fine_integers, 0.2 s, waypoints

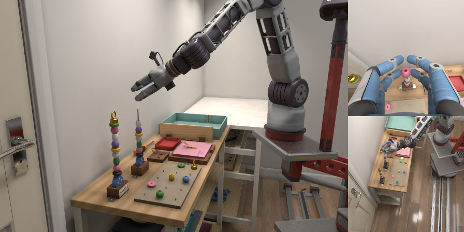R 930 137 1092, 75 -37 -55, -45 -89 0, 5, tips 18 -12 145, 18 10 144, -18 17 147, -18 -18 147. Base. Camera 899 1130 1243, -9 -97 -24, -100 10 -1
92989,13678,109163,25161,-6009,13652,550,1842,-1167,14476,1842,983,14449,-1842,1727,14650,-1842,-1846,14667,0,0,0

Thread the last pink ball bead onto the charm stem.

94647,12619,109766,25075,-6137,13651,0,1842,-667,14276,1842,283,14149,-1842,327,14150,-1842,-346,14167,11,7,-2
